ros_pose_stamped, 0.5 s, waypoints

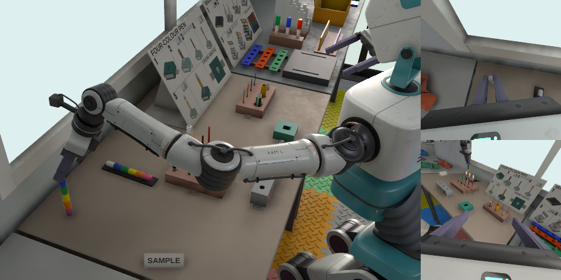R 440 -246 184, 39 83 -40, 92 -39 10, 128. L 480 758 148, 30 37 -88, 77 -64 0, 17. Base. Camera -415 1012 930, 61 -50 -61, -61 -79 4
right_pose: {position: {x: 0.4399, y: -0.2462, z: 0.1840}, orientation: {x: -0.681, y: -0.485, z: -0.479, w: 0.268}}
right_gripper: {position: 0.1280}
left_pose: {position: {x: 0.4798, y: 0.7583, z: 0.1481}, orientation: {x: -0.879, y: -0.410, z: -0.222, w: 0.104}}
left_gripper: {position: 0.0166}
base: {forward: 0.0000, left: 0.0000, turn_left: 0.000}

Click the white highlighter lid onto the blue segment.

right_pose: {position: {x: 0.4400, y: -0.2462, z: 0.1838}, orientation: {x: -0.681, y: -0.486, z: -0.479, w: 0.268}}
left_pose: {position: {x: 0.4798, y: 0.7583, z: 0.1469}, orientation: {x: -0.879, y: -0.409, z: -0.222, w: 0.104}}
left_gripper: {position: 0.0396}
